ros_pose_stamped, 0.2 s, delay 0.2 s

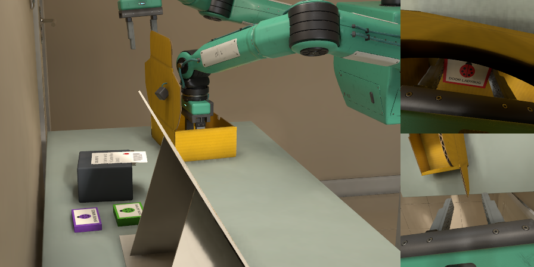R 710 -158 250, -6 11 -99, 100 5 -6, 49. L 623 49 17, 1 0 -100, 5 -100 0, 74. Base. Camera 1025 1624 495, -25 -93 -26, -97 26 0
right_pose: {position: {x: 0.7104, y: -0.1584, z: 0.2500}, orientation: {x: -0.688, y: -0.723, z: -0.016, w: 0.060}}
right_gripper: {position: 0.0494}
left_pose: {position: {x: 0.6228, y: 0.0494, z: 0.0169}, orientation: {x: 1.000, y: 0.025, z: 0.005, w: 0.001}}
left_gripper: {position: 0.0743}
base: {forward: 0.0000, left: 0.0000, turn_left: 0.000}

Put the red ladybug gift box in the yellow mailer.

right_pose: {position: {x: 0.7103, y: -0.1581, z: 0.2501}, orientation: {x: -0.688, y: -0.723, z: -0.016, w: 0.060}}
left_pose: {position: {x: 0.6229, y: 0.0489, z: 0.0169}, orientation: {x: 1.000, y: 0.025, z: 0.005, w: 0.001}}
left_gripper: {position: 0.0903}
base: {forward: -0.0001, left: 0.0000, turn_left: 0.000}
